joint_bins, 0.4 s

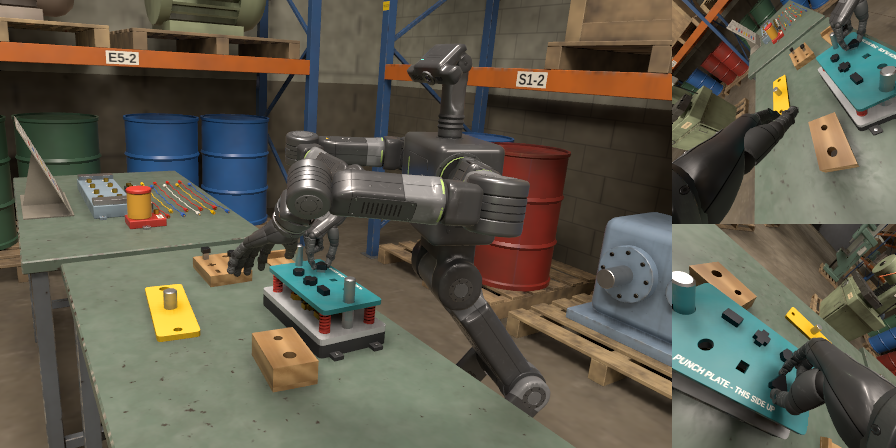R joints 92 10 -98 124 -131 88 -81, 327 74 125, 0 0 -100, 94 33 0, 12, tips 17 27 125, 16 63 126, 7 45 62, -10 43 56, -22 42 51. L joints 113 74 -109 80 -53 73 121, 460 430 217, 0 0 -100, -50 87 0, 23, tips 69 -88 86, 31 -122 114, 6 -130 121, -20 -123 115, -44 -104 100. Torso joints 336. Base. Camera 531 1344 589, -18 -95 -27, -98 17 5

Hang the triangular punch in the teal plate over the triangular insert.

126 128 125 128 124 127 129 0 127 128 128 128 128 128 128 128 128 128 128 128 128 128 128 128 128 128 128 128 128 128 61 128 128 128 128 128 128 128 128 128 128 128 128 128 128 128 128 128 128 128
